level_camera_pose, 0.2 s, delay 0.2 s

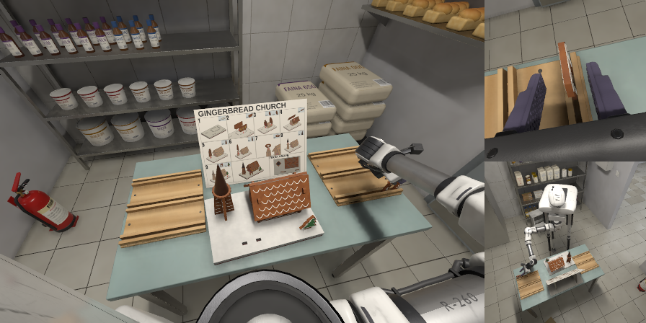R 527 525 428, 75 64 15, 19 0 -98, 43. Base. Head 19 47. Camera 639, 0 73 68, 100 0 0
R632631357575564515519500402043 B500500500 E500500

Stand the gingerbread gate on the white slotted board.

R637636358576564515519501402043
